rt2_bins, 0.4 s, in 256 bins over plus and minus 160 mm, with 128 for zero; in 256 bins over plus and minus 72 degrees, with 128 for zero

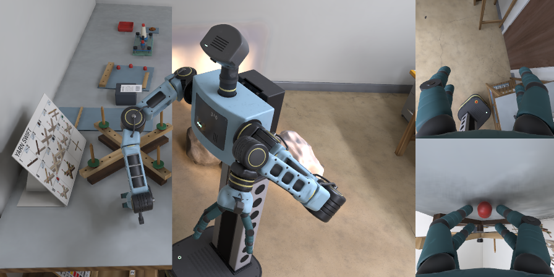R 375 -107 29, -20 -72 -66, 96 -27 0, 38, tips 19 -27 131, 19 27 131, -19 27 131, -19 -27 131. L 402 472 435, 42 24 -88, 73 -67 16, 112, tips 19 66 131, 19 -66 131, -19 -66 131, -19 66 131. Base. Camera 810 906 1196, -48 -63 -61, -83 56 7

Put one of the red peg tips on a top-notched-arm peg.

0 128 128 128 128 128 128 207 128 133 128 128 122 128 128 123 128 128 133 128 128 128 128 128 128 128 0 128 128 128 128 128 128 128 128 128 128 128 128 128 128 128
